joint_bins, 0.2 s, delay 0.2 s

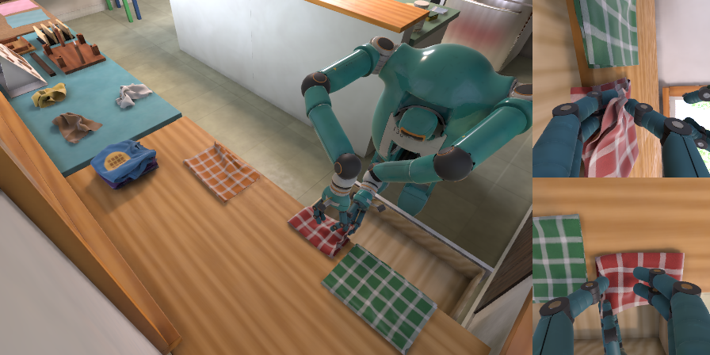R joints 93 34 -86 75 -94 73 -23, 556 -60 905, 17 -1 -99, -9 -100 0, 29, tips 0 -24 146, 12 23 147, -12 23 147. L joints 92 7 -121 95 -156 91 129, 478 -17 820, 90 8 -43, 44 -20 88, 7, tips 0 13 145, 12 -12 146, -12 -12 146. Torso joints 489. Base. Camera 1119 162 1761, -51 -43 -74, -65 76 0

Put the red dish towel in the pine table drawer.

128 128 128 128 128 128 128 60 128 128 128 128 128 128 128 128 128 127 129 130 128 127 129 132 44 128 129 127 128 126 128 128 127 128 128 128 128 128
